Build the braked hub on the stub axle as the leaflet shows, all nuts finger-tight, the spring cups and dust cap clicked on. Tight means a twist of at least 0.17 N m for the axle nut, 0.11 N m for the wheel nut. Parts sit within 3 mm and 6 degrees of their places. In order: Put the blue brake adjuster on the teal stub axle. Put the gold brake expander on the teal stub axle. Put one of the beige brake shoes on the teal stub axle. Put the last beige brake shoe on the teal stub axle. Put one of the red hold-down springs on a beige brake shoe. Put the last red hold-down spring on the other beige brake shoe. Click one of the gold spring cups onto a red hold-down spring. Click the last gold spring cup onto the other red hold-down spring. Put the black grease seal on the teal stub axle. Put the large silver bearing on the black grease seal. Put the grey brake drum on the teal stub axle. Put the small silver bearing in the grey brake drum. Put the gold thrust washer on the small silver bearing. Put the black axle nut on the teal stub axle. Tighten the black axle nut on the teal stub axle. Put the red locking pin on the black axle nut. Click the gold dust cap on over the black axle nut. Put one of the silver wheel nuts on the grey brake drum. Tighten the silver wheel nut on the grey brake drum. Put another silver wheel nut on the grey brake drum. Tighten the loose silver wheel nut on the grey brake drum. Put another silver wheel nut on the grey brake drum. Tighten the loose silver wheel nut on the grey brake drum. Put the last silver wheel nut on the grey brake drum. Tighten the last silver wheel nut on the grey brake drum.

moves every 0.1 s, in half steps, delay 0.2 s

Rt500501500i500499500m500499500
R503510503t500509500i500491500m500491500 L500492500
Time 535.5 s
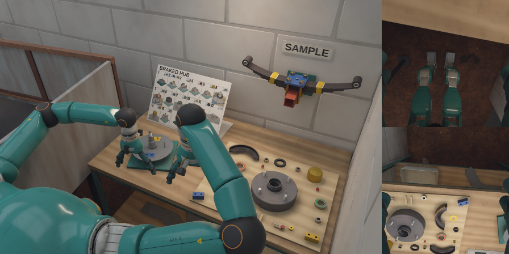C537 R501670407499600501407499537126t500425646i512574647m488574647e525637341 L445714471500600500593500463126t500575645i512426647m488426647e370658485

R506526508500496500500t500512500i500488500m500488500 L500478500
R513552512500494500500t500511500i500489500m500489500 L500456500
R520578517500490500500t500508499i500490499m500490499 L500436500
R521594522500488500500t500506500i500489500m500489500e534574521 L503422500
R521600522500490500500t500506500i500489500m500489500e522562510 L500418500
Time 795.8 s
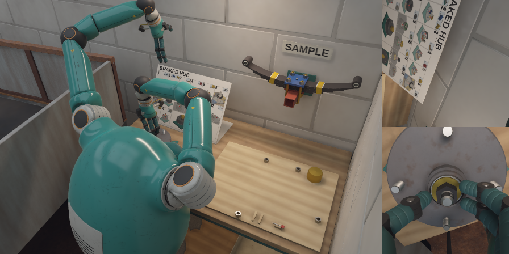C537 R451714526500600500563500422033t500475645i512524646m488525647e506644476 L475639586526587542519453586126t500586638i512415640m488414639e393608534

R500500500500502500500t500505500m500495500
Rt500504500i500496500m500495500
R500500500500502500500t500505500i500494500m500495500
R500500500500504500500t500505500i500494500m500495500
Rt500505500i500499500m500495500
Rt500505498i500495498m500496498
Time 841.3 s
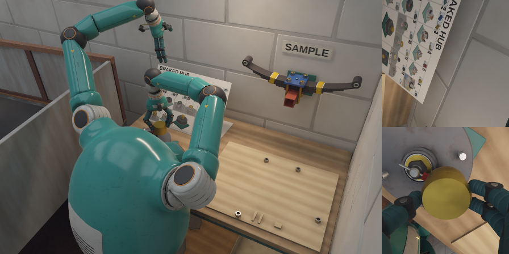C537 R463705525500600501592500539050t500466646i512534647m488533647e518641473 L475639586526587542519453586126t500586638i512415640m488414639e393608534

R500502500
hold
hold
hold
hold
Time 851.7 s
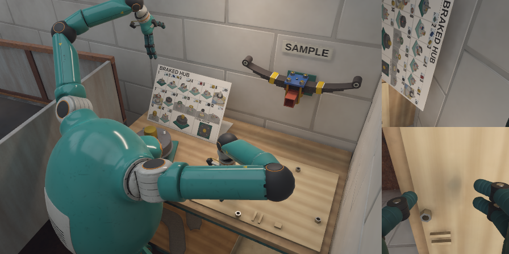C537 R530731454500600500550500587065t500458645i512540647m488541647e553648386 L465639596529587540526453584126t500586638i512415640m488414639e379608551

R523502460500492500500t500512500i500488500m500488500
R532502444500490500500t500512500i500487500m500488500
R539502439500490500500t500504499i500496499m500497499
R539502439500490500500t500514496i500488497m500489497
R529502452500490500500t500502500i500497500m500498500
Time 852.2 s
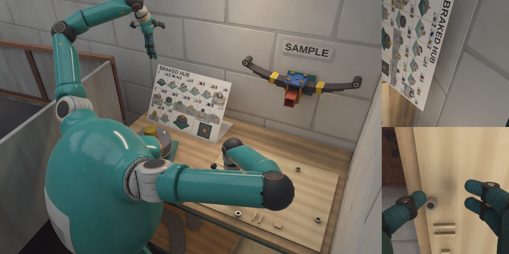C537 R534732446500600500545500589041t500470645i512529647m488529647e550647377 L465639596529587540526453584126t500586638i512415640m488414639e379608551

R519502469t500512497i500489498m500490498
R509502486t500497502i500502501m500500501
Rt500506499i500495499m500495499
R500500500t500495502i500504501m500503501
hold
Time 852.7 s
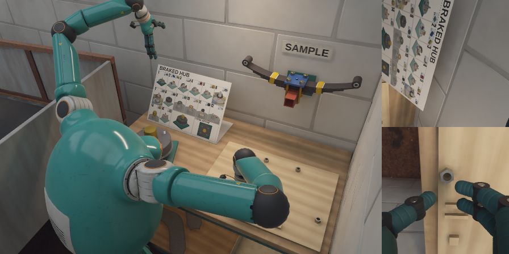C537 R541732435500600501540499592021t500481643i512519645m488520645e544645365 L465639596529587540526453584126t500586638i512415640m488414639e379608551

R500500500500498500500i500504501m500503501
R497508503
R492518503500498500500
R489526504500496500500
R491526505500496500500
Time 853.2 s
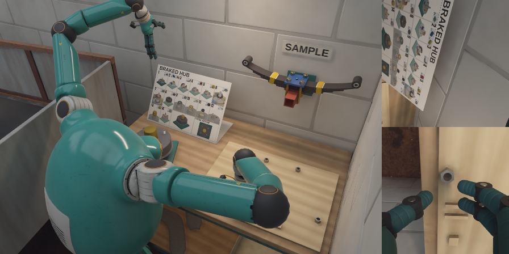C537 R541733435500600500539499592029t500477645i512522646m488523646e544645365 L465639596529587540526453584126t500586638i512415640m488414639e379608551

R494526504
R497528501
R500528500
R500524500500498500500
R500514500
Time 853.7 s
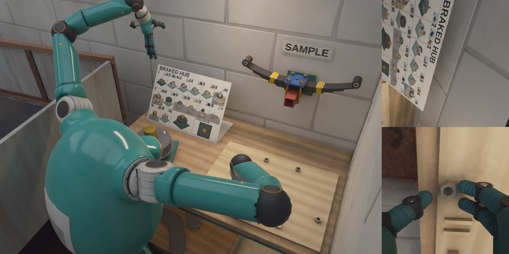C537 R539740436500600500537500593029t500476645i512522646m488523646e546648368 L465639596529587540526453584126t500586638i512415640m488414639e379608551

hold
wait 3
Ri500501500
R503500499
hold
hold
